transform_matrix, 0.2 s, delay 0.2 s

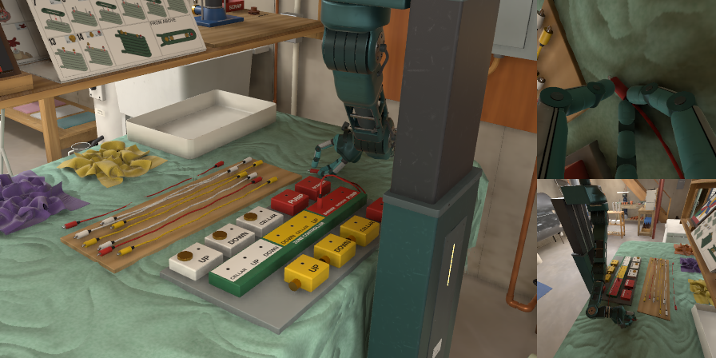R 369 -402 806, 65 19 -74, -71 -21 -67, 12, tips 0 -23 153, 8 5 150, -9 5 150. Base. Camera -490 1075 1549, 53 -74 -42, -81 -59 2
matrix: 0.280 -0.710 0.647 0.369 -0.960 -0.208 0.187 -0.402 0.002 -0.673 -0.739 0.806; gripper: 0.012; thumb: 0.000 -0.023 0.153; index: 0.008 0.005 0.150; middle: -0.009 0.005 0.150
base: 0.000 0.000 0.000

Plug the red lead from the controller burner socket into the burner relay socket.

matrix: 0.358 -0.820 0.447 0.362 -0.934 -0.318 0.165 -0.390 0.007 -0.477 -0.879 0.850; gripper: 0.000; index: -0.004 -0.002 0.142; middle: 0.005 -0.003 0.141
